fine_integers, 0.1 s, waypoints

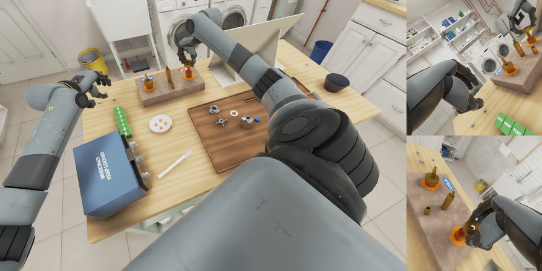R 699 -454 134, 2 1 -100, 98 21 2, 34, tips 16 20 123, 26 71 125, 6 70 124, -14 43 56. L 745 -79 148, 33 -33 -89, -62 63 -47, 32, tips 17 -23 124, 26 -71 125, 6 -71 124, -15 -71 121. Base. Head -40 57. Camera 104 -46 589, 42 -36 -83, -65 -76 0
69854,-45447,13364,19626,24389,286,3390,1634,2046,12339,2575,7139,12460,560,7033,12425,-1354,4257,5603,74456,-7933,14779,-10897,26688,-6563,3156,1712,-2271,12382,2569,-7079,12473,560,-7074,12438,-1474,-7107,12112,0,0,0,-7031,9871

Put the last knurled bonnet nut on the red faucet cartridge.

70140,-45621,12180,19632,24392,282,1903,1820,3837,11940,2477,6119,12188,560,6305,12213,-1328,4148,5727,74466,-7901,14737,-10894,26592,-6660,3170,1718,-2240,12386,2551,-7088,12470,560,-7078,12461,-1475,-7132,12110,-3,-2,-7,-6975,9812
